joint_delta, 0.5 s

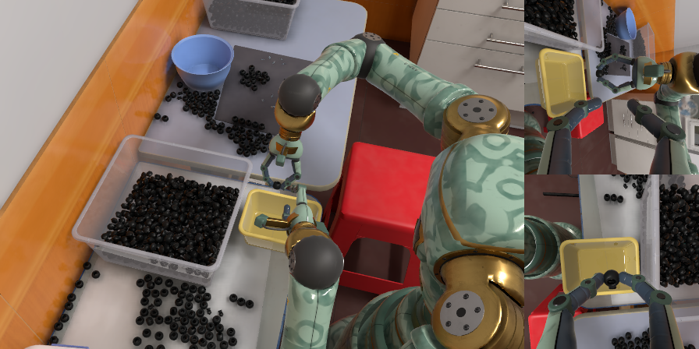R joints 84 51 -64 125 -88 86 -108, 361 -81 890, 8 35 -93, 100 0 9, 11, tips 0 -11 96, 0 11 96. L joints 50 31 -25 143 71 -81 172, 328 0 959, 31 -82 -48, -14 -54 83, 22, tips 0 19 96, 0 -14 96. Torso joints 251. Camera 290 451 1604, 11 -60 -79, -97 -22 3

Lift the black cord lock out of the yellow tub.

R487540542513552447657489t500509496i500488495 L450370422434348474459499t500497500i500497500
